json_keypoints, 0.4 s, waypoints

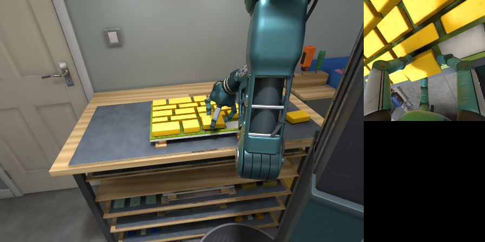R 250 -175 967, 24 -3 -97, -90 38 -23, 60, tips 0 -38 152, 33 19 153, -34 20 153. Base. Camera 12 450 1404, 45 -70 -55, -86 -50 -5
{"arm": {"points": [221.4, -171.1, 1083.1, 285.7, -190.3, 975.9, 214.1, -160.2, 957.3], "thumb": [0.0, -37.7, 152.4], "index": [32.9, 19.0, 152.8], "middle": [-33.9, 19.6, 152.8]}, "base": [0.0, 0.0, 0.000]}

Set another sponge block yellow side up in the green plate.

{"arm": {"points": [221.4, -168.4, 1078.7, 276.5, -186.9, 968.8, 217.9, -162.0, 954.6], "thumb": [0.0, -32.0, 151.8], "index": [25.4, 15.3, 150.8], "middle": [-26.2, 14.8, 150.7]}}
